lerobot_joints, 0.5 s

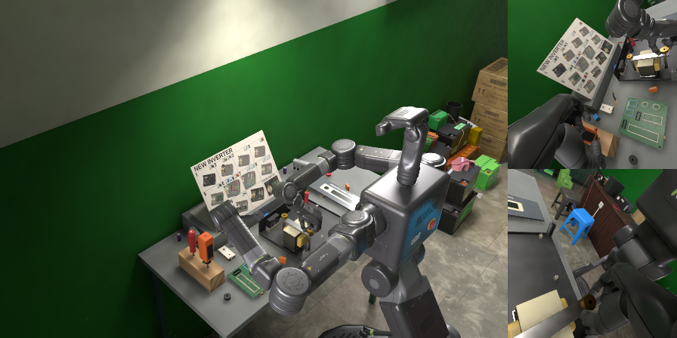R joints 82 -9 -97 76 111 -108 -130, 298 72 121, 0 -1 -100, -79 -62 0, 13, tips 15 26 124, 15 65 125, 6 43 74, -10 41 66, -22 39 59. L joints 77 97 -66 108 113 -67 -31, 358 430 274, 0 0 -100, -75 66 0, 20, tips 17 -22 107, 17 -72 108, 6 -43 74, -10 -40 66, -21 -39 59. Torso joints 363. Base. Camera -527 1189 1375, 58 -57 -57, -70 -71 -1
{"right_j1.pos": 82.2, "right_j2.pos": -9.3, "right_j3.pos": -97.0, "right_j4.pos": 75.6, "right_j5.pos": 111.4, "right_j6.pos": -107.6, "right_j7.pos": -129.8, "right_grip.pos": 14, "right_thumb_x.pos": 14.9, "right_thumb_y.pos": 25.5, "right_thumb_z.pos": 124.1, "right_index_x.pos": 15.5, "right_index_y.pos": 64.7, "right_index_z.pos": 125.4, "right_middle_x.pos": 6.1, "right_middle_y.pos": 43.1, "right_middle_z.pos": 74.0, "right_ring_x.pos": -9.8, "right_ring_y.pos": 40.5, "right_ring_z.pos": 66.1, "right_little_x.pos": -21.6, "right_little_y.pos": 39.2, "right_little_z.pos": 59.4, "left_j1.pos": 77.0, "left_j2.pos": 96.8, "left_j3.pos": -65.9, "left_j4.pos": 108.4, "left_j5.pos": 113.0, "left_j6.pos": -67.5, "left_j7.pos": -30.9, "left_grip.pos": 21, "left_thumb_x.pos": 16.7, "left_thumb_y.pos": -22.2, "left_thumb_z.pos": 106.7, "left_index_x.pos": 16.7, "left_index_y.pos": -71.6, "left_index_z.pos": 107.7, "left_middle_x.pos": 6.4, "left_middle_y.pos": -43.3, "left_middle_z.pos": 73.9, "left_ring_x.pos": -9.8, "left_ring_y.pos": -40.3, "left_ring_z.pos": 66.0, "left_little_x.pos": -21.2, "left_little_y.pos": -39.1, "left_little_z.pos": 59.5, "t1.pos": 363.1, "forward.pos": 0.0, "left.pos": 0.0, "turn_left.pos": 0.0}

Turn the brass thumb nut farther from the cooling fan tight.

{"right_j1.pos": 79.8, "right_j2.pos": 5.5, "right_j3.pos": -92.8, "right_j4.pos": 85.7, "right_j5.pos": 116.5, "right_j6.pos": -83.6, "right_j7.pos": -89.4, "right_grip.pos": 0, "right_thumb_x.pos": 15.9, "right_thumb_y.pos": 42.2, "right_thumb_z.pos": 120.0, "right_index_x.pos": 17.5, "right_index_y.pos": 49.3, "right_index_z.pos": 120.5, "right_middle_x.pos": 6.1, "right_middle_y.pos": 43.1, "right_middle_z.pos": 71.0, "right_ring_x.pos": -9.8, "right_ring_y.pos": 40.6, "right_ring_z.pos": 62.0, "right_little_x.pos": -20.6, "right_little_y.pos": 39.2, "right_little_z.pos": 56.4, "left_j1.pos": 77.0, "left_j2.pos": 96.8, "left_j3.pos": -65.8, "left_j4.pos": 108.4, "left_j5.pos": 113.1, "left_j6.pos": -67.5, "left_j7.pos": -30.9, "left_grip.pos": 22, "left_thumb_x.pos": 16.9, "left_thumb_y.pos": -21.9, "left_thumb_z.pos": 106.9, "left_index_x.pos": 16.4, "left_index_y.pos": -71.6, "left_index_z.pos": 107.6, "left_middle_x.pos": 6.4, "left_middle_y.pos": -43.9, "left_middle_z.pos": 73.7, "left_ring_x.pos": -9.9, "left_ring_y.pos": -40.1, "left_ring_z.pos": 65.4, "left_little_x.pos": -21.0, "left_little_y.pos": -39.0, "left_little_z.pos": 59.5, "t1.pos": 362.9, "forward.pos": 0.0, "left.pos": 0.2, "turn_left.pos": 0.0}
